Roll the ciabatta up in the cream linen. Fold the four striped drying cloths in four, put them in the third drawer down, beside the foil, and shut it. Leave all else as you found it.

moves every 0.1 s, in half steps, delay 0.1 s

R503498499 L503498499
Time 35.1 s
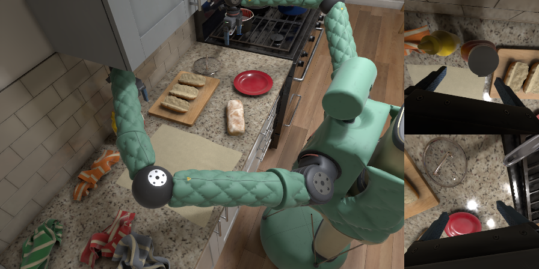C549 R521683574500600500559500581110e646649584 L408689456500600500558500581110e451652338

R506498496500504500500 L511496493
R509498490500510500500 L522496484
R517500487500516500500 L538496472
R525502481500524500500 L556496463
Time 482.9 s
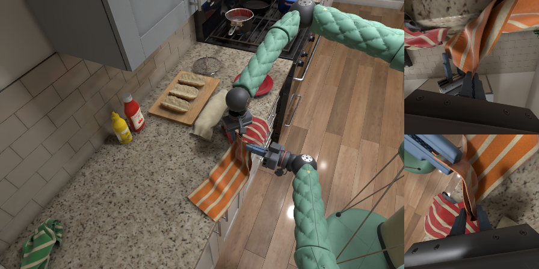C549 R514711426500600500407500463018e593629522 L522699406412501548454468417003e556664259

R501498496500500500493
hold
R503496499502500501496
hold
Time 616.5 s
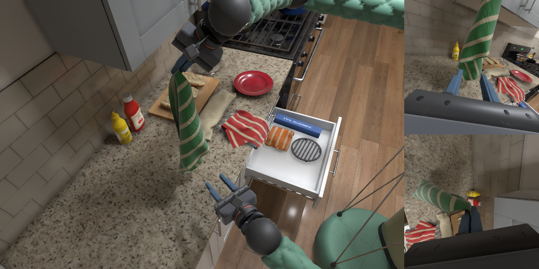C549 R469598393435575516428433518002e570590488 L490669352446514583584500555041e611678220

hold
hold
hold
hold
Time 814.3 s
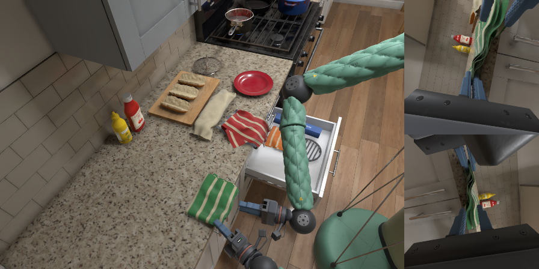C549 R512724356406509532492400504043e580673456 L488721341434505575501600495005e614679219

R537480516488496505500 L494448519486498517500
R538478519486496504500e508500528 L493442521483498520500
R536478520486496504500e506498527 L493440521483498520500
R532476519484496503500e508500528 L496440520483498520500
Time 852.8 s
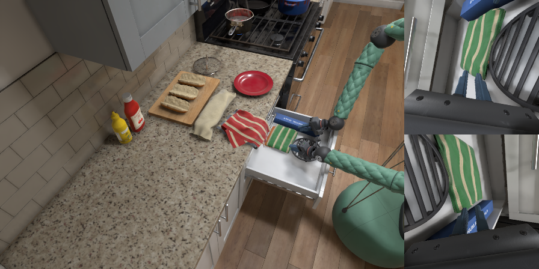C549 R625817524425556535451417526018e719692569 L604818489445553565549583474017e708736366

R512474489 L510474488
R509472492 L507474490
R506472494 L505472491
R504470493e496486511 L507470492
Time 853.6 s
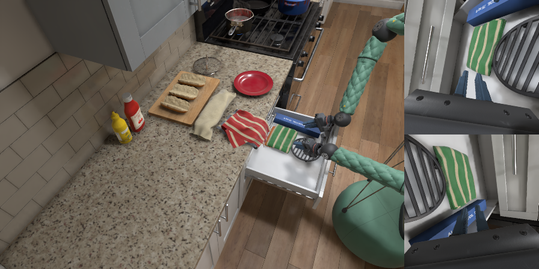C549 R628804522425556535451417526018e721686575 L607805486445553565549583474017e714736359

R502462494 L502462494
R502462494 L502462494
R501462496e498482514 L501462496
R501470498 L499470496
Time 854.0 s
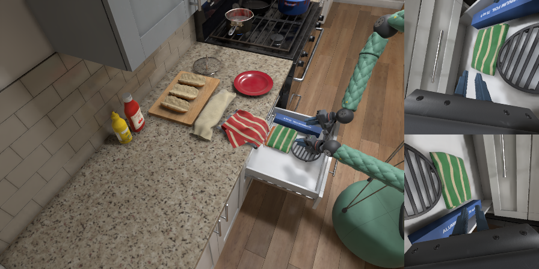C549 R628797521425556535451417526018e722683579 L607798485445553565549583474017e716735357

R499478497 L499478497
R501488498
L501494498
hold
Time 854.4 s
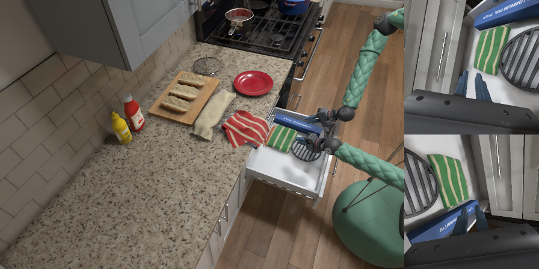C549 R628795521425556535451417526018e722681580 L607796485445553565549583473017e716735356

hold
hold
R501480503499502502520 L499486502501504503513
R504462508496502505500 L498470506505510504500
R508440515495500509500e522470530 L499448510508516507500
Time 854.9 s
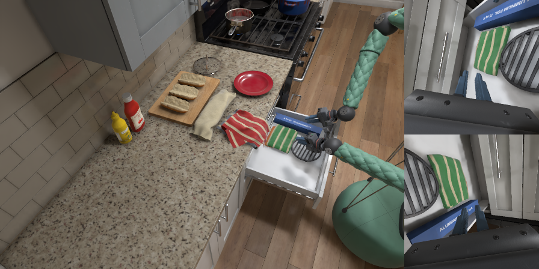C549 R628793522424555535452417527030e724680582 L607794486446552566547584473017e712735352

R513422519496500513500e530460539 L498434514510520509500
R515408524495502515500e539456542 L500424519512524510500
R515404524493502515500e543456541 L502420521513526511500
R515404524493502515500e546454540 L501420523513526511500
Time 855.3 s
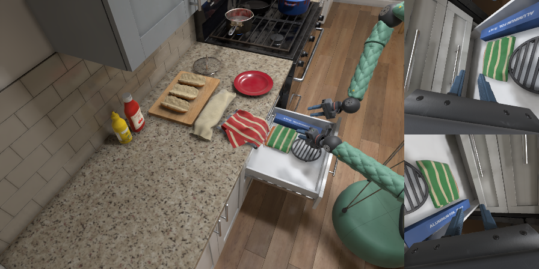C549 R631776526420549534460414531038e733670591 L607780490454543578537589473030e693732339

R515408524495502515500e545456536 L503422524513526511500
R515404524495502517500e546456534 L503420524513526511500
R516406522493500517500e547456532 L505422525513526511500
R519404521495500515500e549454530 L505420525513526511500
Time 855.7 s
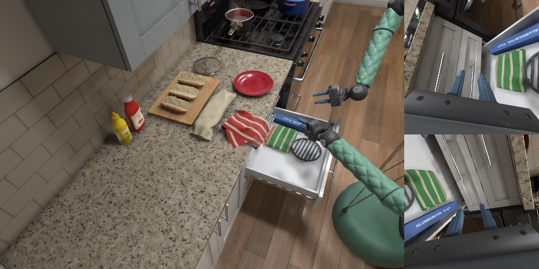C549 R635756532415542532470412536038e744660598 L607764495467532589525594476030e669725330

R520402521495502515500e550456527 L506418527513526511500
R526406519493502515500e551458523 L508420528513526511500
R528406517493502517500e554458522 L509420530513526511500
R529406515495502517500e555456520 L509420532513526511500
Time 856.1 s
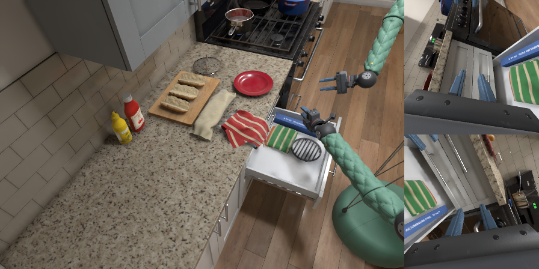C549 R640735537411534532481411541038e756650604 L608747502482521596513597481030e642714327

R531406514495502515500e558458516 L510420535513526511500
R532410512495502515500e556458516 L512426533512524510500
R530418510496500513500e551460512 L514430530512524508500
R525432508496500511500 L509442524510520507500
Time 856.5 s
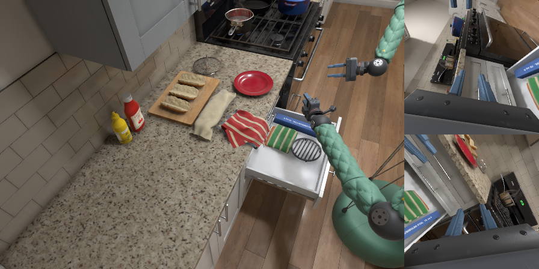C549 R646716540408525532491411545038e770641607 L611731509498511599503599489030e618699332

R517454505498500508500 L506462514506512506500
R510476501 L506480508503506503500
L502490501
R501498496
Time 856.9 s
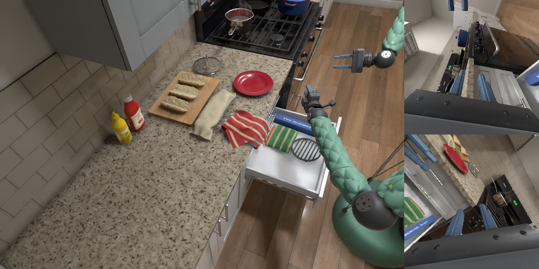C549 R649708542407522531495411546038e774638608 L612724512506507600499600493030e611693334

hold
hold
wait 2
R501498496
hold
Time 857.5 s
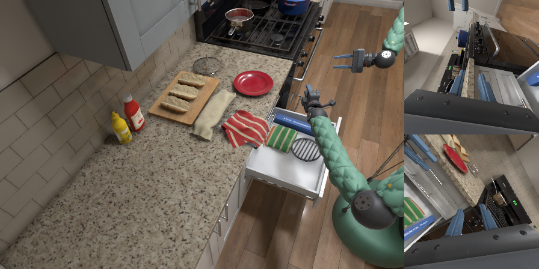C549 R649708542407521531495411546038e774638608 L612724513506507600499600493030e611693334

hold
hold
B501502503
B504510511
B509522522
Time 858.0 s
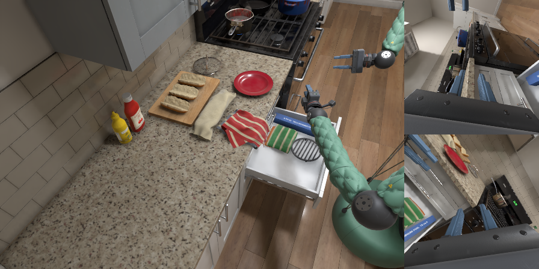C549 R647708540407521530495412546038e770638607 L610724510505507600499600493030e611693331

B514534533
B517543543
R493496489500502500500 B519550550
R503496497 B521555556
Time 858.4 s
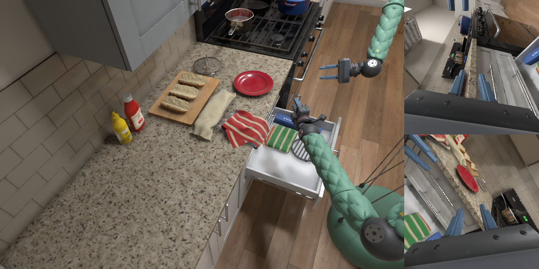C549 R616708512404522518489412545038e730639595 L583725478492507599501600493030e608692302

B523559560
B522558559
B522557558
B520551552
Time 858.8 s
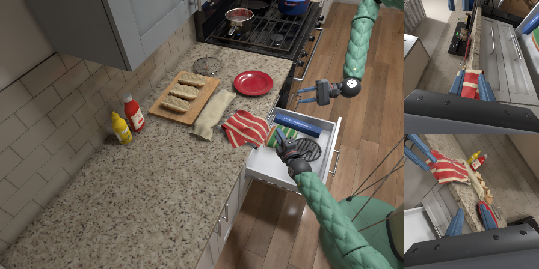C549 R582708470402521501481412543038e680638572 L555724430475507597502600493030e611693261

B517545546
B513535536
B510525526
B506512513
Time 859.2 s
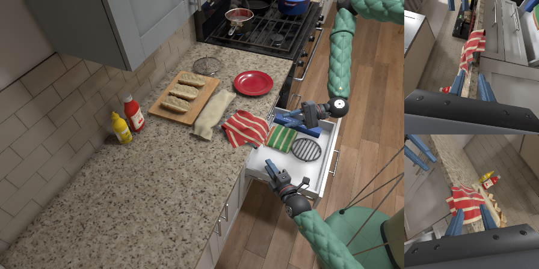C549 R564708437403521490477411540038e651638552 L542724395464507593502600494030e616693236

hold
hold
hold
hold
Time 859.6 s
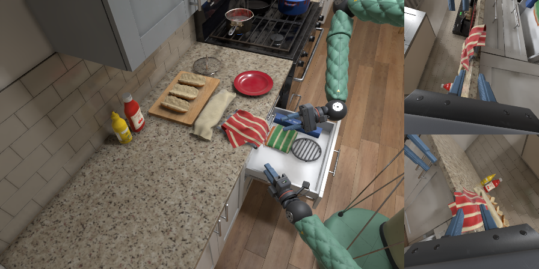C549 R564708439403521490477412541038e649638551 L542724397463507593502600493030e616693234

hold
hold
hold
hold
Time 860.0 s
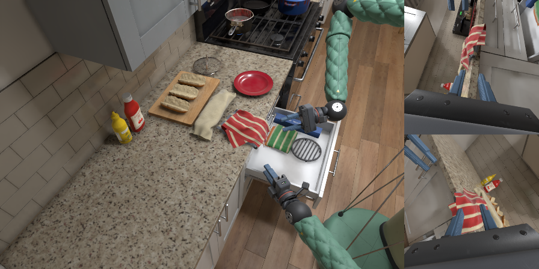C549 R563708438403521490476412540038e648639551 L541724396463507593502600493030e616693234

L504496501500500500497
R503496499 L504498501502500494500
L504500501504502487500
L505500504509502480500
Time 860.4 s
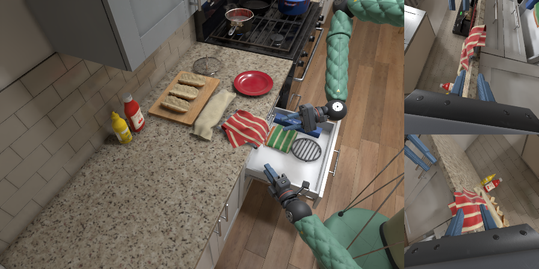C549 R563708438403521490476412541038e649638551 L542724397464508593507600495027e615692234

L508500507511502472500
L512502510513504466500
L511500512513504466500
R503498499 L511500512513504466500
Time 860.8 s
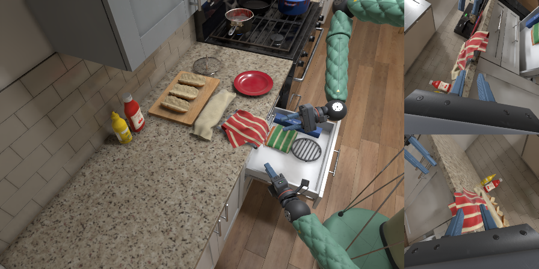C549 R563708438403521490476412540038e648638551 L543725399468507595530595503027e610689235

L511502512513502466500
L509502511514502464500
L511502512514504464500
L511500512513504466500
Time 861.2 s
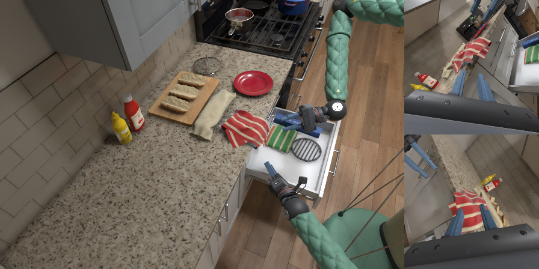C549 R563708438403521490476412540038e648639551 L545726402472506596555583511027e604685237

L511502512511504466500
L513502513511504466500e454468519
L511500512513504466500
L509502511511504466500
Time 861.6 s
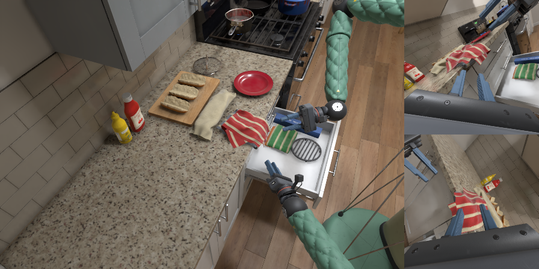C549 R563708438403521490476412540038e648638551 L547727405476504597574565516027e597680239

L508504513509504465500
L508502515507504464500
L508502515507504464500
L508502515507504464500
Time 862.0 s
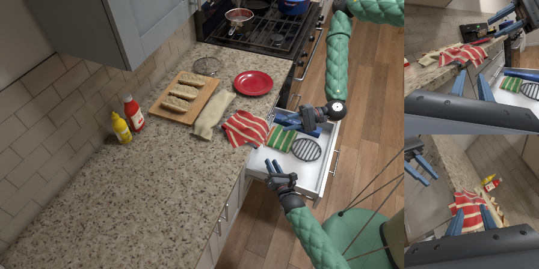C549 R563708438403521490476412540038e648638551 L548728408479504598590541517027e590675243

L506504514509504465500
L503502516510504463500
L505504518507506464500e454468538
L503502518507506464500e454468540
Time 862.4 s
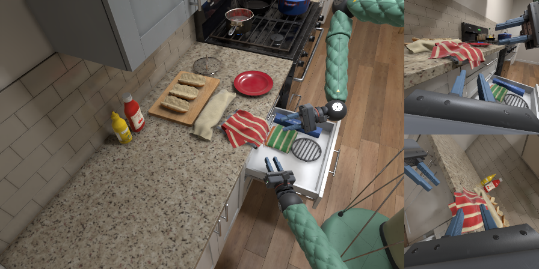C549 R563708438403521490476412540038e649639551 L549730412484503599598514516027e583670249

L501504517507504464500e460474540
L503502518507504466500e466480540
L503500516508504469500e471482539
L502502513506502475500e476486534
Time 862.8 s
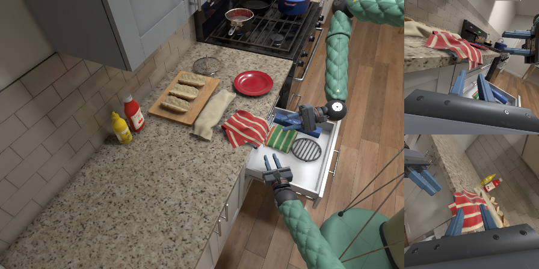C549 R563708438403521490476412540038e648639551 L549731416487501599598488513027e577666255

L500500506504502482500
L503500503
L502498501501500498500
hold
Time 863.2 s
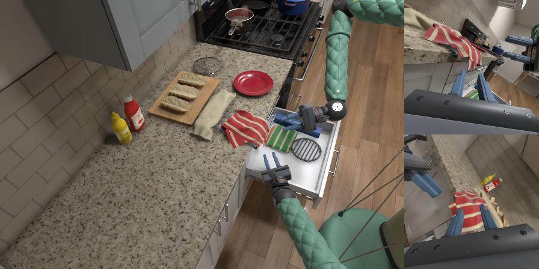C549 R563708438403521490476412540038e648639551 L549732418488500599597479512027e575664257

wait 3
L503496497
hold
L501498496
hold
hold
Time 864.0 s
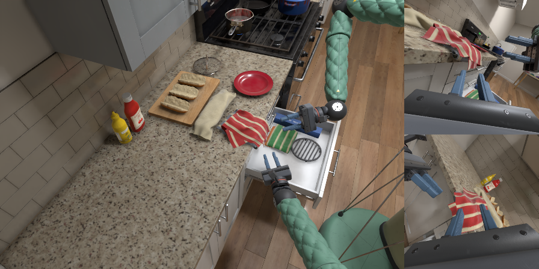C549 R563708438403521490476412540038e648638551 L549732417488500599597479512027e575664257

L503496499
L502496501501500498497
L498498506502502494500
L494500513501506492500
L489502520500508487500
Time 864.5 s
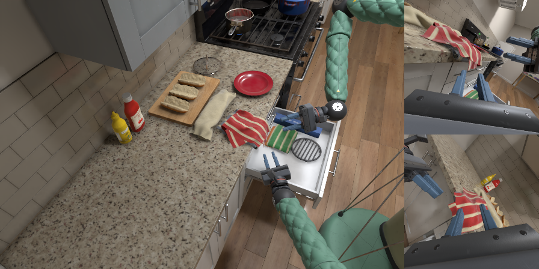C549 R563708438403521490476412540038e648638551 L548732419490500600596476510024e573663260

L490502526501508484500
L490502530502510482500
L492500531503508484500
L495498528501506490500
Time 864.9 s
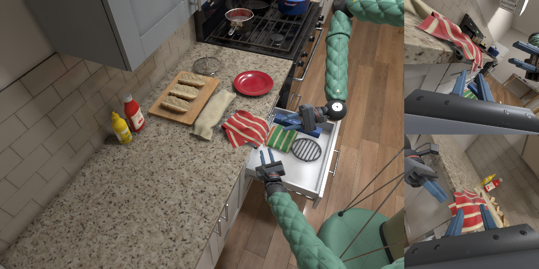C549 R563708438403521490476412541038e648638551 L545733426497500600593464503024e567658270

L501498530500504494500
L501496530e488500543
L502496526e490504537
L503496518e493502527
